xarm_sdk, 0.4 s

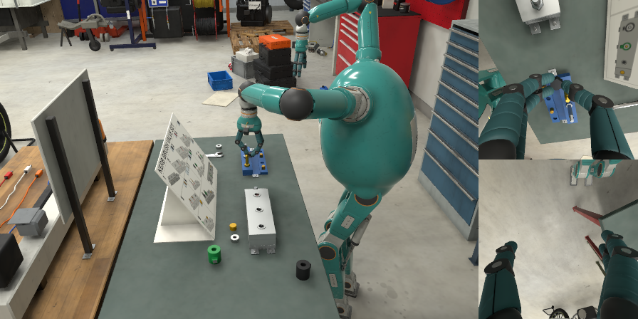R 324 -298 257, 0 0 -100, 0 100 0, 126, tips 0 -75 146, 12 74 147, -12 74 147. L 345 337 126, 1 0 -100, 98 17 1, 10, tips 0 13 145, 12 -14 146, -12 -14 146. Base. Camera -147 1553 830, 35 -80 -49, -92 -38 -4
right.set_servo_cartesian([323.9, -298.1, 257.2, 179.9, 0.0, 179.9])
right.set_gripper_position(850)
right.move_thumb(0.0, -74.9, 145.6)
right.move_index(11.5, 73.6, 146.7)
right.move_middle(-11.5, 73.6, 146.7)
left.set_servo_cartesian([345.5, 336.6, 126.5, 179.6, 0.2, 99.9])
left.set_gripper_position(66)
left.move_thumb(0.0, 13.1, 144.8)
left.move_index(11.5, -13.8, 146.1)
left.move_middle(-11.5, -13.8, 146.2)
base.move(0.0, 0.0, 0.0)

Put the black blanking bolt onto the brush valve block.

right.set_servo_cartesian([323.7, -298.0, 257.5, 180.0, 0.0, 179.9])
left.set_servo_cartesian([289.5, 446.3, 113.3, 179.6, 0.4, 145.4])
left.set_gripper_position(0)
left.move_thumb(0.0, 3.8, 140.9)
left.move_index(11.5, -6.8, 143.9)
left.move_middle(-11.5, -6.9, 143.9)
base.move(-0.1, 0.1, 0.0)
